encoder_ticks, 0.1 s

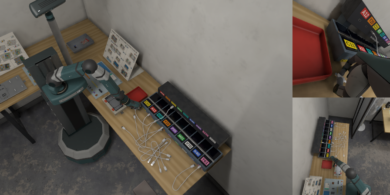R joints -45 56 104 -17 0, 452 419 6, 0 0 -100, 70 71 0, 1, tips 18 35 105, 19 57 108, 7 44 67. Torso joints 711. Base. Camera 1367 -139 1703, -46 34 -82, 63 78 -3
1532,2683,3231,1854,2047,1,18,35,105,19,57,108,7,44,67,711,0,0,2048

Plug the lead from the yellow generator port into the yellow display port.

1534,2672,3235,1862,2045,0,19,40,102,20,48,103,7,44,64,711,0,0,2048
